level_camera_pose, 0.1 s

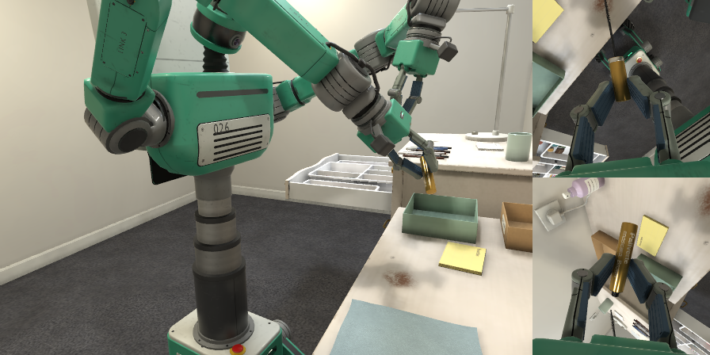R 276 149 620, 71 71 5, -60 55 59, 17. L 272 59 741, -27 96 -4, -85 -26 -46, 17. Base. Camera 387, -1 24 97, 100 4 0
R569537405571571505440555559017 L568515435473596496415474454017 B500500500

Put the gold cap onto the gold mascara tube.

R569535406574566513437560549000 L567513435467594501415470457000
